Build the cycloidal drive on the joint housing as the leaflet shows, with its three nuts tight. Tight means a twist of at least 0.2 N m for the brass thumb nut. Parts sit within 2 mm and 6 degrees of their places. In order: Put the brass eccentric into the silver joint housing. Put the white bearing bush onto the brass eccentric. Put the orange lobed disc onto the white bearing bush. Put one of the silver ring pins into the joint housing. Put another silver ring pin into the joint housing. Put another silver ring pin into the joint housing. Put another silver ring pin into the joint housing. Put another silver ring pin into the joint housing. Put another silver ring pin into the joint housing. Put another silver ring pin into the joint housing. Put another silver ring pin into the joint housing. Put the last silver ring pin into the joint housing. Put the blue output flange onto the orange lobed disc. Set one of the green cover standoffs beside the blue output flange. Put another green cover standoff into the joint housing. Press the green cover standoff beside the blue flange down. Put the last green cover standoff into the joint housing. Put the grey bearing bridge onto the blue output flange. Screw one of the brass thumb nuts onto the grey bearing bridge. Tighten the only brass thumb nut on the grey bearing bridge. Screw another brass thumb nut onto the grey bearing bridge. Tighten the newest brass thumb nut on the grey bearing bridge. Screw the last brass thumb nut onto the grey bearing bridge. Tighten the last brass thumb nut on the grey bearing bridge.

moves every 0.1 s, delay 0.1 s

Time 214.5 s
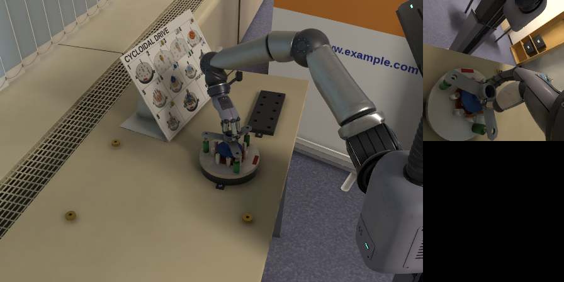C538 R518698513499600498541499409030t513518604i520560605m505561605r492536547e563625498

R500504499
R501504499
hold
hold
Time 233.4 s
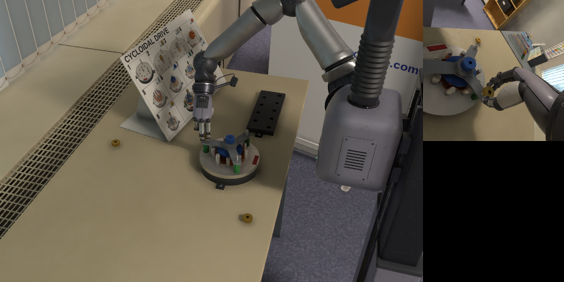C538 R501702518500600500488500401019t512523604i520554605m505554605r492536548e558613545

R500504499500522501500r500500499
R500501499500543501500i497484494
R500500499500557500500t504530487i498485494
R500500499500563500500t503528488i498486495m500486494
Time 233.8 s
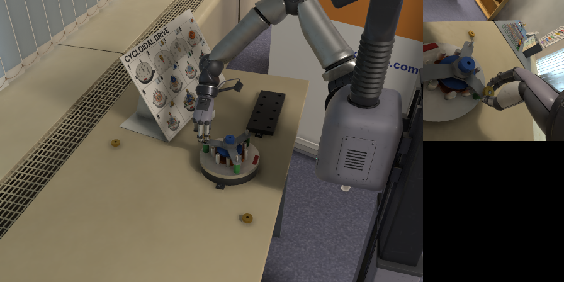C538 R501703517499600500457500410018t512523604i520553605m505554605r492536547e564609546

R500500499500564500500t503527490i498487496m500487495
R500500499500564500500t503525491i498488496
R500500499500564500500i498489496m499488495e500488482
R500500500500563500500t504523492
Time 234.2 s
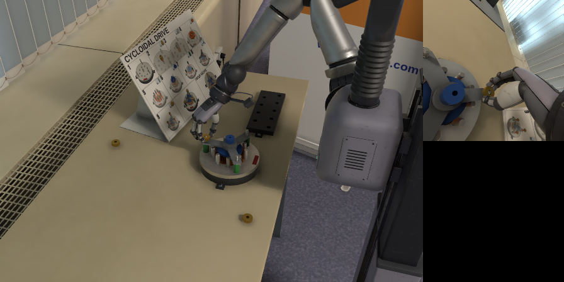C538 R501703517500600500405500468018t511523604i521553605m505555605r492536547e568603541

R500500500501563499500t504521493i498491497m500489495e482490467
R500500500501563499500
R501500500501564500500i498490497
R501500499501564500500t502523492i498489496m500488495
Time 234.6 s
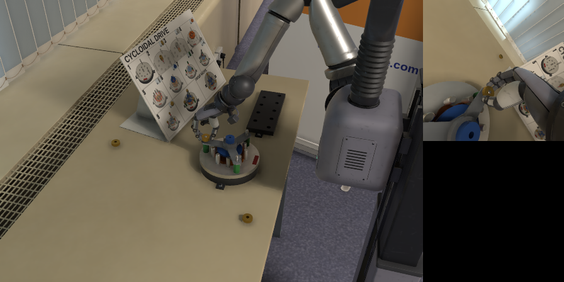C538 R500703518500600500410500544019t513523604i520554605m505554605r492536547e561600527

R501500499500564500500i498488496
R501500499500564500500t502524491m499488495
R501500499500564500500
R501500499500563499500
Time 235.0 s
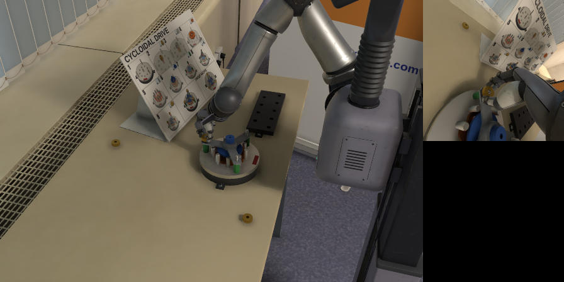C538 R500703518500600500470500595019t512523604i521553605m505554605r492536547e551604517

R501500499500563499500
R502500499500563500500
R502500499500564500500e479523500
R502500498500560500500
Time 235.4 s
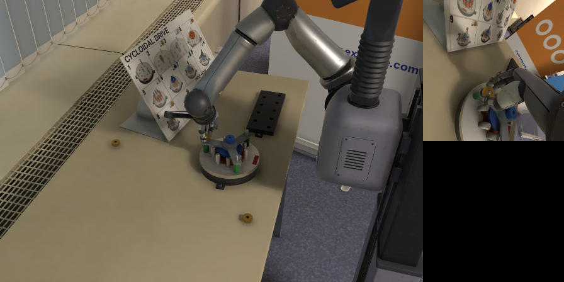C538 R500703518500600500546500589018t512523604i521553605m505554605r492536547e542612515

R501500498500541500500
R501499498499520500500
hold
hold
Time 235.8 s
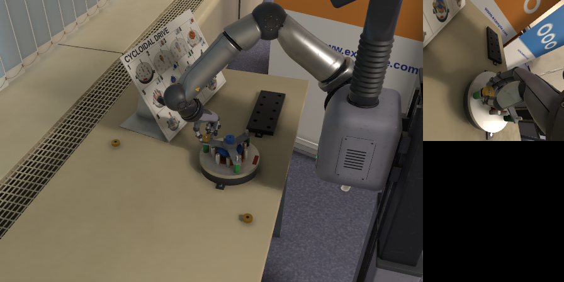C538 R500703518500600500581500558018t512523604i521553605m505554605r492536547e540616517

hold
R501500498500496500500t502512497i498494498m500494498
R501500498500490500500t500499500i500499500m500499500
R501500498500472500500t500498500i500501500m500501500
